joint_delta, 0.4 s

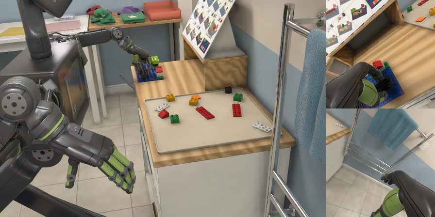R joints 117 115 -69 129 -79 97 -164, 240 -440 243, 0 0 -100, 100 0 0, 96, tips 15 -12 123, 21 106 124, 4 106 125, -13 107 122, -28 104 102. L joints 105 123 -103 97 94 -55 -18, 255 637 43, 1 -2 -100, -98 -17 -1, 25, tips 15 -28 124, 23 -68 125, 6 -68 125, -10 -43 55, -22 -41 51. Torso joints 305. Base. Camera 391 -976 679, -3 88 -47, 100 0 -6

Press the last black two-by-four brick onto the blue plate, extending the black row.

R500499500500500500501500 L511498475480514519460485t505459481i498523492m499519491r500500500l501501501
